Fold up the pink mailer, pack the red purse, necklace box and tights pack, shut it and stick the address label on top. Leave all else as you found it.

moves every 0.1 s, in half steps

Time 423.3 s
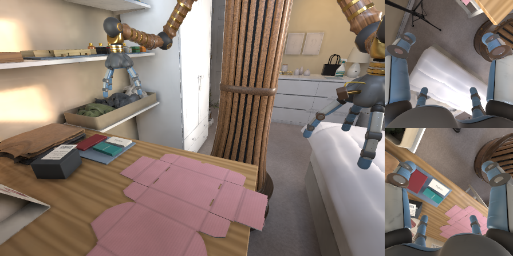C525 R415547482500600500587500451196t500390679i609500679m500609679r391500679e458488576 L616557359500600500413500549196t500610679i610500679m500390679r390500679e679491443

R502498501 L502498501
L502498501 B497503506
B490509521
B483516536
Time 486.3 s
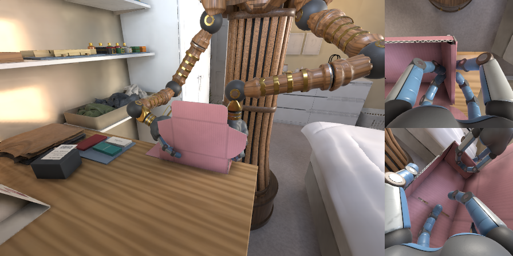C525 R494599429581552473463509407167t500397679i510500679m506583681r459502675e473561546 L543604412499600500592501539026t500529670i517493667m506483666r478507668e642506391

L514526499
hold
L513524500
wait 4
L514526499
hold
hold
L513528500
hold
hold
L514526499
hold
L514524499
L513522500
hold
L513520500
hold
hold
L513522500
L513524500
L513526500
hold
L514528499
L514530499
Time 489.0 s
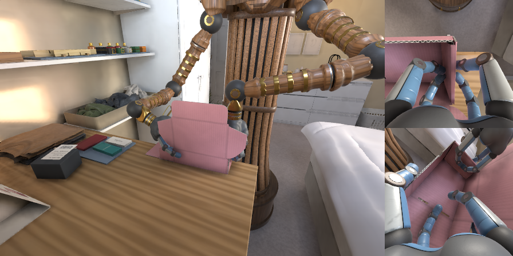C525 R494599429581552473463509407167t500397679i510500679m506583681r459502675e473561546 L543604412498600500592501539026t500528670i517493667m506482666r478507668e643507391

hold
hold
L513522500
L513514503
L512504505500498497500
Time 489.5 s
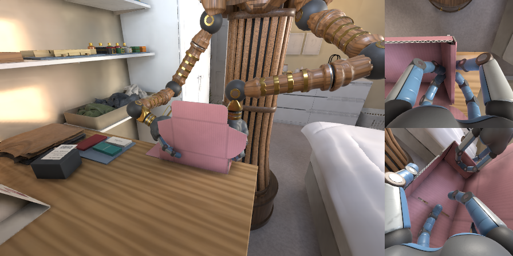C525 R494599429581552473463509407167t500397679i510500679m507583681r459501675e473561546 L543604412499600500592501539026t500528671i517493667m506482667r478507668e643507391

L510496506
L509490505500498497500
Rt500509500m489508496r486498502 L506484505i488507493e494484495
Rt500511499m488506496r485497503 L505486504e494484495
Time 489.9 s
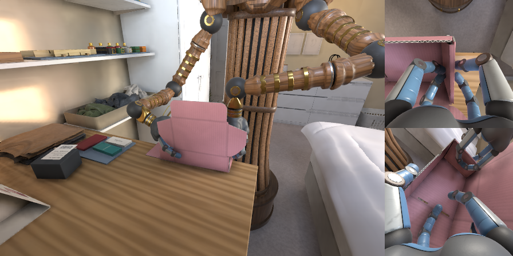C525 R495599429581551473464509407166t500399678i510500679m501585679r460501675e473561546 L544602413499600500591501541025t500528671i517493668m506483668r478506669e643505391

Rt500512500m488506496r483496504 Lm494512493e496496499
Rt500507500m498503499r483496504
Rt500500502m504500502r483496504
Rt500500503m506499502 Lm496510494
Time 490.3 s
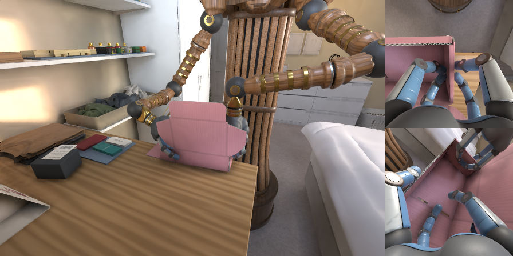C525 R495599429581551472463508407167t500403678i510500679m497589678r459500675e473561547 L544602413500600500591500541023t500527670i515495668m504484667r478506668e642505391

hold
Rt500499500r486500502
Rt500497499r486501502
Rt500495498r485501503 Li490504494r510496495
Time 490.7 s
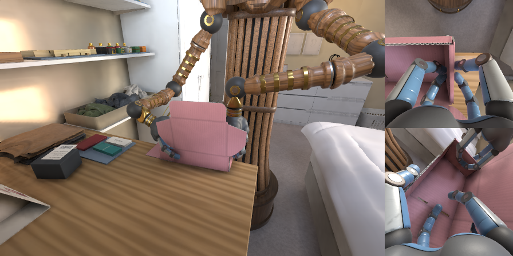C525 R495599429582551473464508407169t500399679i510500679m500588679r461500675e473561546 L544602413500600500591500541023t500527670i515495668m504485667r478506668e642505391

Rt500495498r483501504 L503500500t500498499i494504496m496505497r507496497
Rt500499499 L503506500t500506504i508504504m496491505r495496504
Rt500504501 L503508500t500514507i524504510m496476510r482497509
Rt500508503r483500504 L502510501t500515507i527504511m497473511r479496509
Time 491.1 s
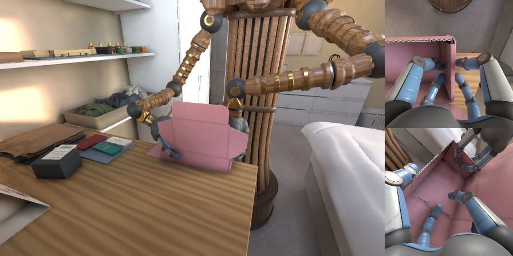C525 R495599429581551472463508407171t500397678i510500679m500588679r460501675e473561547 L544603413500600500591500541047t500537676i529498675m500470675r468503675e643506391

Rt500510504r483499504 L500510503i525503508m499479507r482496506
Rt500509504r483498504 L497506503i517502504m500491503r492497503
Rt500505502 Li511502502r498498501
Rt500501500r483497503 L497500503i501500500
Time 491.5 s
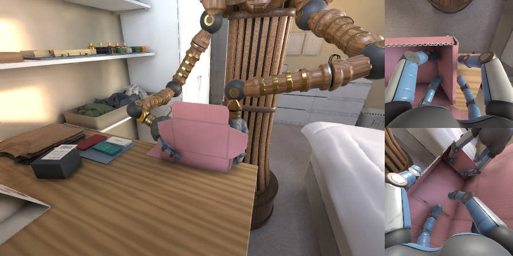C525 R495599429582551473464508407166t500402681i510500679m500588679r459501676e473561546 L544604413500600500591500541067t500543678i551501680m500456679r456500679e642506391

L497504503i495500499
L495510503i493499499
Rt500500498r488499501 L495514503
Rt500498497 L495514503i496500499
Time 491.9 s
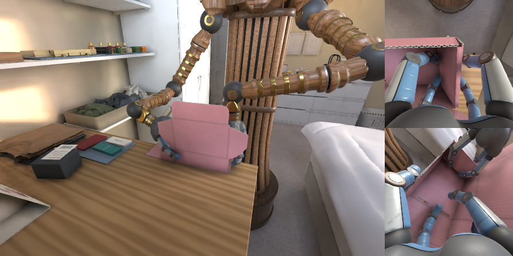C525 R495599429581551473464508407167t500401679i510500679m500588679r461501675e473561546 L542606414500600500591500541067t500543678i545500680m500456679r456500679e640508392

Rt500496497r486499502 L496510502
Rt500495498r484499504
Rt500496500r483499504
Rt500502503 Lr501499499
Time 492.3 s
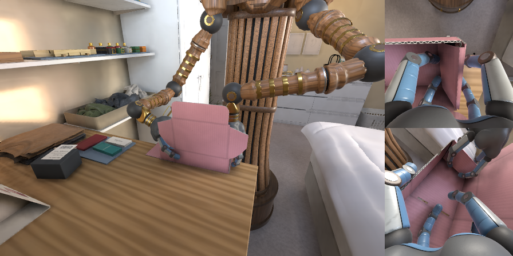C525 R495599429581551472463508407174t500394676i510500679m500588679r461501675e473561547 L542607414500600500591500541068t500543679i543500679m500456679r456501679e640508392

hold
hold
Lt500500501
Lr502498500
Lm500504500r500499500
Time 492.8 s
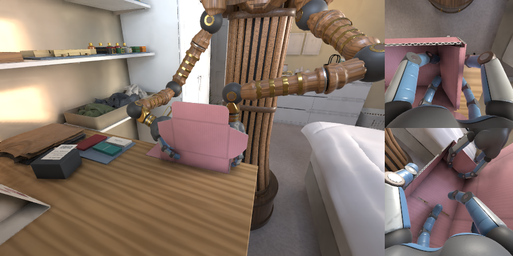C525 R495599429582551473464508407172t500396678i510500679m500588679r461501675e473561546 L542607414500600500591500541068t500544679i543500679m500457679r456501679e640509392

L503500500m500506500
Lt500500499m500506499
L503502500t500493498i493500498m500508497r507499498
L503502500t500482493i477500491m500523490r524499491
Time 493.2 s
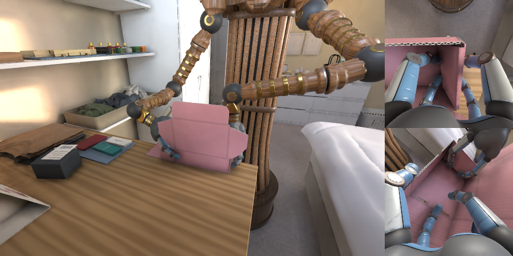C525 R495599429582551473464508407172t500396678i510500679m500588679r461501675e473561546 L542607414500600500591500541058t500541678i539500678m500464678r458501678e640509392

L504502501t500473488i464500482m500535481r537499482
L502500501t500473486i466500481m499535479r538499479
L500498503t500478489i479501489m499522487r530498484
Lt500484493i488501495m499513494r520496491
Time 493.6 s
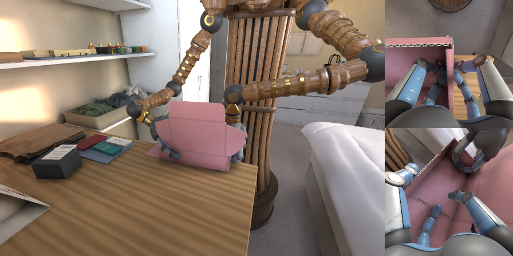C525 R494599429581552473464508407172t500396679i510500679m500588679r459500675e473561546 L543608413500600500591500541014t500522671i512500666m501489666r481504670e641509392

L499496502t500487495m500514493r516494493
L499498502m500515491r516493492
L500500503t500487492i488500492m500516488
L502500501t500487492m500517487
Lm500518486r515492491
L503500500t500488493
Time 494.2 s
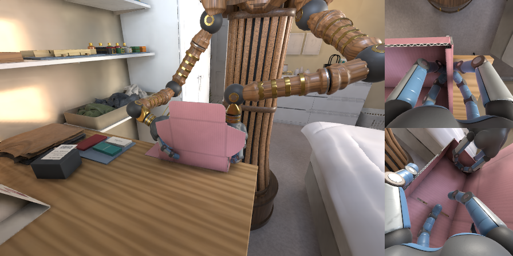C525 R494599429581552473463508407172t500397679i510500679m500588679r459500675e473561547 L544608413500600500592500540013t500521673i512500667m501489667r481504671e641509392

L504500501m500519485r514492492
L506500500m500520484r514491492
Lm500520483
Lt500490494m500521482r513491493
Lm500522481r512491493
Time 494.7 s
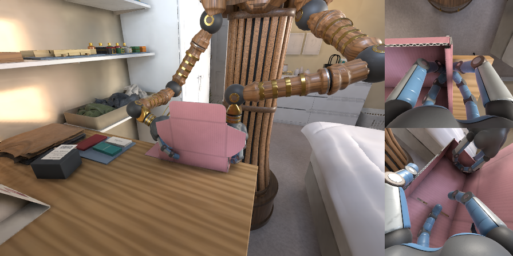C525 R494599429581552472463508407172t500397679i510500679m500588679r459500675e473561547 L544608413500600500591500540012t500521673i513499668m502489668r482503672e642509392

Lm500522480r512490493
Lm499523479
L504504501t500491495m499524478r511490494
L504510501m499524477
L503514500m499525476r510489494e494502500
L503512500t501492495
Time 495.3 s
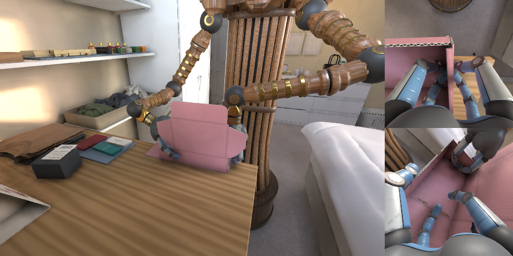C525 R494599429581552472463508407172t500397679i510500679m500588679r459500675e473561547 L544609413500600500591500541012t500521673i513499667m502489667r482503672e642509392

L503512500m499525476r510489495
Lm499526475r509488495
Lt501492496r509488496
Lt501493496r508487496
L504510501t501494497i490500494m499520481r506496497
L506508502500498500500t500498499i497500498m500508494r502497499
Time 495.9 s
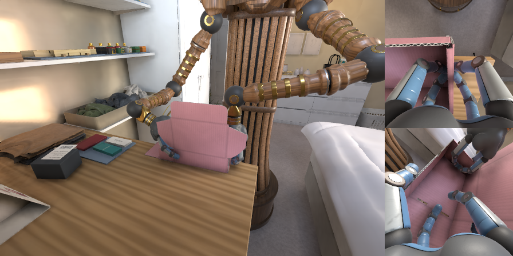C525 R494599429581552472463508407172t500397679i510500679m500588679r459501675e473561547 L544610413500600500591500541012t500521673i512499667m502489666r482504671e641509392

L507504504t500501500i501500500m500499500r499500500
L507498504
L506496505500498500500t500502500i501500500m500499500r498500500
L506492505t500503500i502501500m500499500r497500500
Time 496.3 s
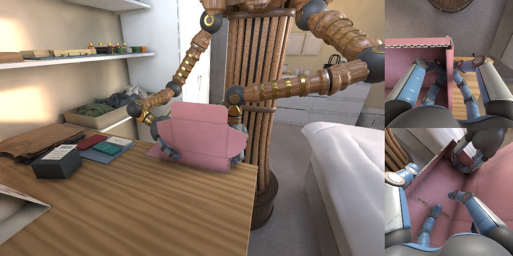C525 R494599429581552472463508407172t500397679i510500679m500588679r459500675e473561547 L544609414500600500591500542017t500523673i515499668m502486668r480504671e642509392

L506484505500498500500t500504500i504501500m500497499r496500500
L506458502m500498499
L504432501e506464487
L503418500i501501500e503456484
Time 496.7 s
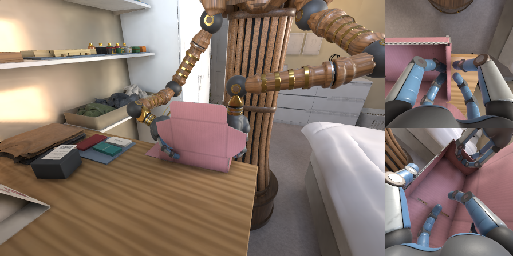C525 R494599429581552472463508407172t500397679i510500679m500588679r459500675e473561547 L545598414500600500590500543024t500526673i519499668m503483667r477504671e644505391

L504422498i500501500e506462487
L521440491e522468490
L537462485t500504503i506500504m499493505r494499503e538474493
L527490487t500508504i512500507m499486508r490498505
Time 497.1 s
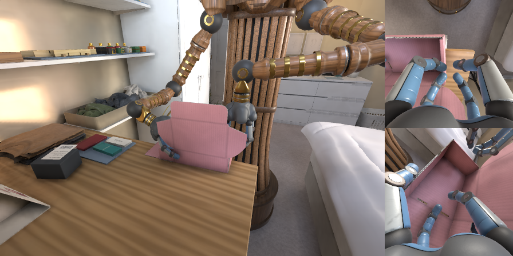C525 R494599429581552472463508407172t500397679i510500679m500588679r459500675e473561547 L550587412500600500590500543030t500529675i523500671m502480670r473503673e649498388

L511514496t500509505i514500508m498484509r489497506
L502522501t500507503i511500506m499487506r492498504
L499518502i507500504m499492504r495498503
L502516501t500502501i504500502m500495502r497499501
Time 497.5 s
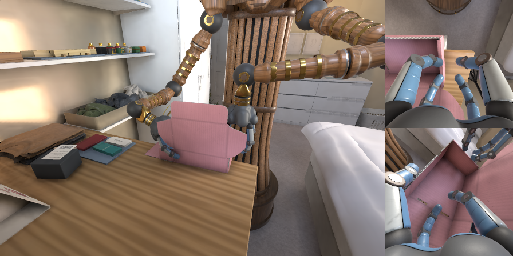C525 R494599429581552472463508407171t500397679i510500679m500588679r459501675e473561547 L550590412500600500590500543051t500537678i533500677m500467677r464500679e650499389

L503520500i506500502m500495502
L503520500i507500503m500493503
L504514501i508499504
L508486512i509499504m500491504
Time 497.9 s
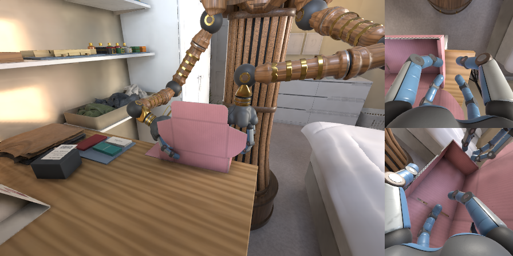C525 R494599429581552472463508407171t500397679i510500679m500588679r459500675e473561546 L550590412499600500590501543053t500538679i534500677m500466677r462500679e650500389

L513456527i510500505m500491505e498478493
L519440551i504500502m500496502e502472491
L525446566i498500499m500501499e502480494
L518470547m500503498r499500500
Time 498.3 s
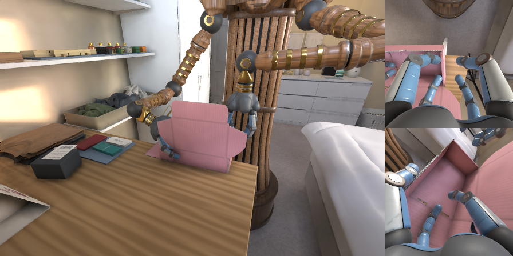C525 R494599429581552472463508407171t500397679i510500679m500588679r459500675e473561547 L554580423500600499590501543058t500538679i540500680m500460679r462500679e651496388

hold
Rt500506500r485500502 Lm500501500
Rt500507499r484500503 Lt500501500
Rt500507499r483500504 Lt500488501i493500501m500490500r507500501
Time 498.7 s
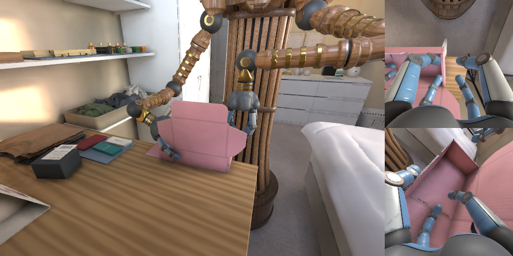C525 R494599429581552472463508407167t500402678i510500679m500588679r459501674e473561547 L554580423500600500590500543057t500538679i539500679m500461679r462500679e651495388

Rt500504500r483500504 Lt500490502m500485503
Rt500499501 Lt500490502i493500501m500483504r507500501
Rt500498502 L502500501t500490501i493500501m500483503r507500501
Lt500490500i493500500m500482501r507500500
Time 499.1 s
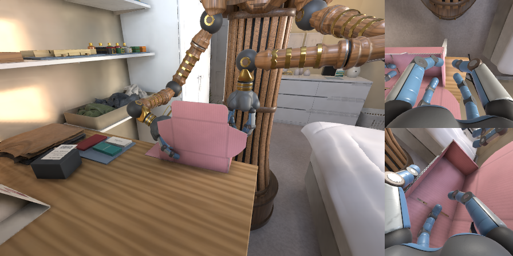C525 R494599429581552472463508407168t500400679i510500679m500588679r459500675e473561547 L554580423500600500590500543063t500523682i530500681m500440683r470500681e651495388

Rt500501500r485500502 Lt500487498i493500500m500482501r507500500
Rr484500503 Lt500489497i493500500m500482500r507500500
Rt500499499 Li493500500m500482499r507500500
Rt500497499 Lt500497499i493500500m500482498r507500500
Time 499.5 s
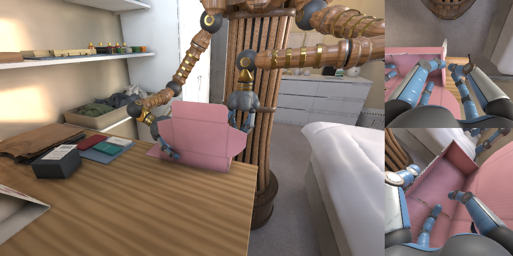C525 R494599429581552472463508407169t500400678i510500679m500588679r459500675e473561547 L554580423500600500590500543073t500510679i522500681m500418683r479500681e651495388

Rt500496500 Li493500499m500482497r507500499
Rt500500501r483500504 Li493500499m500482496r507500499
Rt500504501 Li492500498m500482495r508500498
Rt500505500 Li493500499m500482495
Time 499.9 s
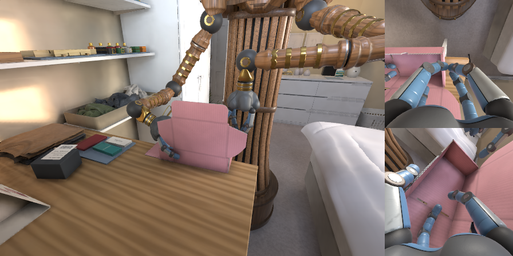C525 R494599429581552473463508407168t500400679i510500679m500588679r459500675e473561547 L554580423500600500590500543095t500510679i514500680m500395678r486500680e651495388

Rt500498502m500506501 Lt500499500i495500499m500483494
Rt500494500m500517496 Lm500483493r504500499
Rt500494500m500518496 Lt500499500m500483492
Rt500489497m500517495 Lm500484491
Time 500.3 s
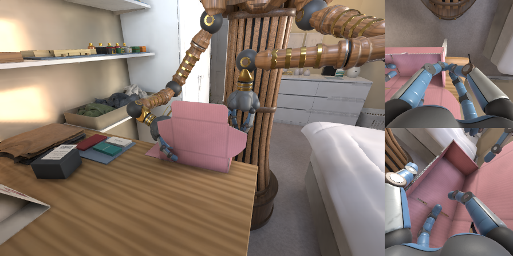C525 R494599429581552472463508407191t500394679i510500679m500604676r459500675e473561547 L554580423500600500590500543117t500510679i513499681m500373670r487500681e651495388

Rm500517494 Lm500484490
Rt500490497m500517493 Lt500500499m500489492
Rt500491497m500517492r483501503
Rt500492497m500513494r483501504
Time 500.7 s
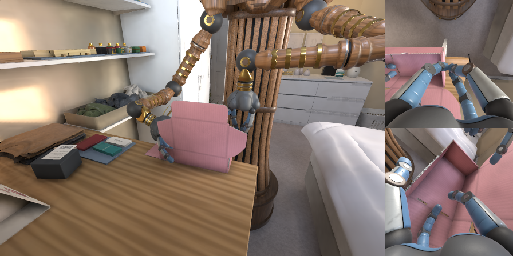C525 R494599429581552473463508407196t500380675i510500679m500625668r459500675e473561547 L554580423500600500590500543129t500510679i513499681m500361661r487500681e651495388

Rt500494498m500509496
Rm500507497
Rm500506497
Rm500506497
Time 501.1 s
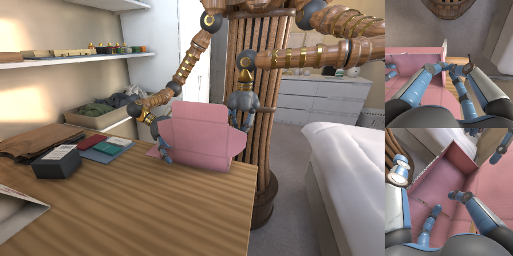C525 R494599429581552473463508407196t500375673i510500679m500634664r458500676e473561547 L554580423500600500590500543129t500510679i513499681m500361661r487500681e651495388

Rt500501500m500506497
R500506503 L503496503
R471488512 L507482514502502494500
R436468522 L510470522505506488500
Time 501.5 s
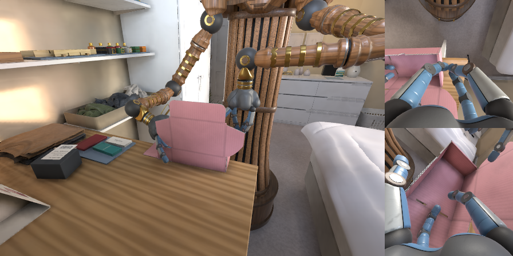C525 R490597430581551473463509407196t500377673i510500679m500639661r449501678e472560547 L556577425503600501591497542129t500510679i513500681m500361661r487500681e650495387

R418456527500500497500r485500502e452468506 L509476523506508481500
R422450525500500500500r495499500e448462505 L507490519508510475500
R432452518503500508500r503499500 L507498517511512472500
R444456510507500517500r506499500 L507502514511514472500
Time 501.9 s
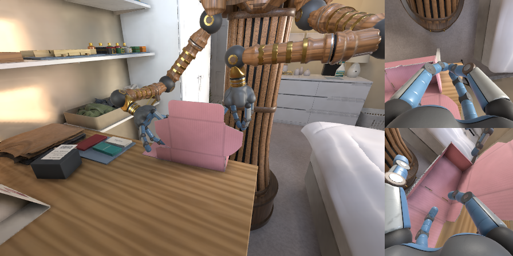C525 R474587435579555473463509408196t500377673i510500679m500639661r443500679e462553549 L557575429521597507592478533129t500510679i513500681m500361661r487500681e640491386

R456460502508500525500r506500500 L505504512511514472500
R464462496509500529500r504500500 L504502511509512474500
R467464495511500530500 L502500507506506484500
R469466497511500530500 L502500504
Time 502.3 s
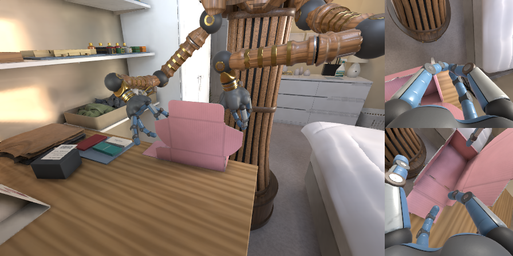C525 R464580435566572478461508408196t500377673i510500679m500639661r447500679e452544549 L558575431536593510589462525129t500510679i513500681m500361661r487500681e629491387

R484478497506500521500
R497490500
R502498501
hold
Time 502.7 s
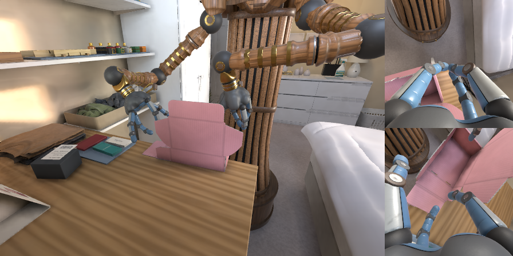C525 R463579434561577480461507408196t500376673i510500679m500639661r448500679e449541548 L558575431536593510589462525129t500510679i513500681m500361661r487500681e628491387

hold
hold
L504500501
L506500500
hold
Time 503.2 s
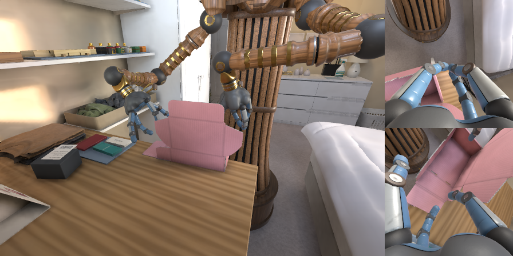C525 R463579434561577479461507408196t500376673i510500679m500639661r448500679e449541548 L558575431536593510589463525129t500510679i513500681m500361661r487500681e629491387

hold
hold
Rt500514504m500501499r507500502
Rt500529511
Rt500531510r507500502
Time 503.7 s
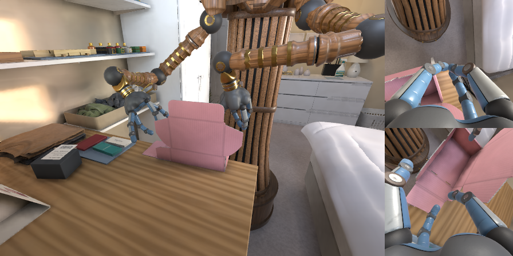C525 R463579434561577479461507408196t500391679i510500679m500640661r452500681e449541548 L558576431536593510589463525129t500510679i513500681m500361661r487500681e629491387

Rt500527507r507500502
Rt500527504r507500501
Rt500524503r507500501
Rt500522502r507500501
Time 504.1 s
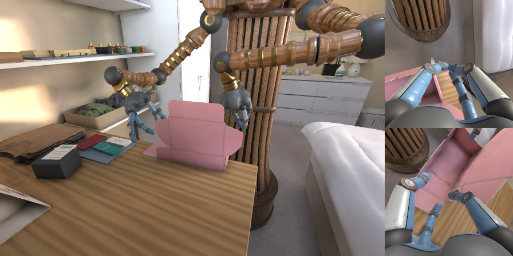C525 R463579434561577479461507408192t500428687i510500679m500639661r460500682e449541548 L558576431536593510589463525129t500510679i513500681m500361661r487500681e629491387

Rt500520501r507500501
Rt500521500r507500501
Rt500521498r507500500
Rt500522497r508500500
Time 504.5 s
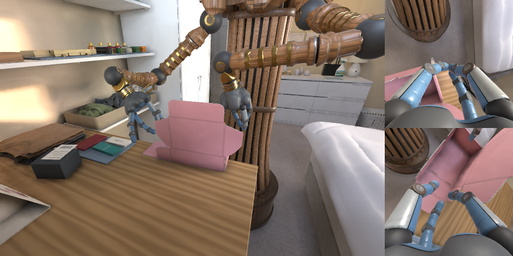C525 R463579434561577479461507408165t500456688i510500679m500639661r468500684e449541548 L558576431536593510589463525129t500510679i513500681m500361661r487500681e629491387

Rt500521496r508500500
R500500503500498500500t500520495r508500499 L502504501
R490508512498486506500t500520494r510500498e484484494 L497530503e489510504
R476518522494474510500t500514495r512500496e477476493 L493556508e482526508
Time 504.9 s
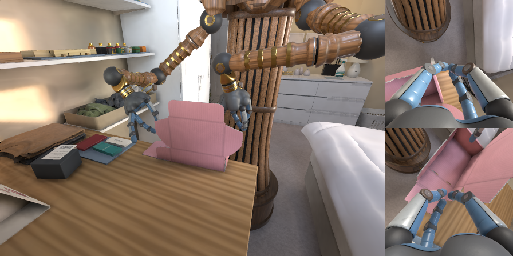C525 R462580435561577482465506407137t500483682i510500679m500639661r478500683e448540548 L558578431536593510589462525129t500510679i513500681m500361661r487500681e628492388

R466522524491468513500r512500496 L491568508500498500500e481536513
R468522522493468515500 L491572508e484542515
R467520519493468515500 L491572508e483542517
R467518517493468515500r503500499 L493568508e484536515
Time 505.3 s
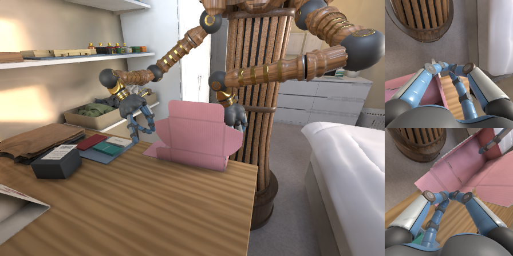C525 R454585440556582491488497401132t500488680i510502679m500639661r488500680e444535547 L555594432537592511589462526129t500510679i513500681m500361661r487500681e624501391

R467518514493468515500 L499548507e491524511
R467518511493468515500 L506530505
R467516508493468515500 L510520504
R466514505491468516500 L513526503m501497498
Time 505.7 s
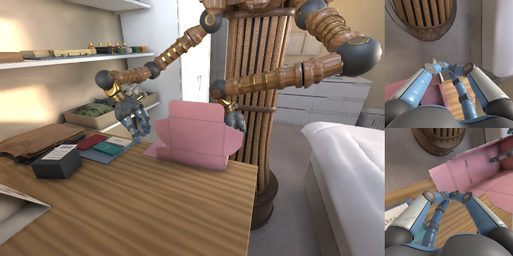C525 R446589443549587499513491401132t500488680i510502679m500639661r488500680e440530544 L555601433534594510590465526129t500510679i513500681m500361661r487500681e625504392

R466514502491468516500 L513530503m501496497
R465514501493468515500 L513534503m502496497
R467512498493468515500 L510528501505500485500m502496497
R467512495493468515500 Lm502497498
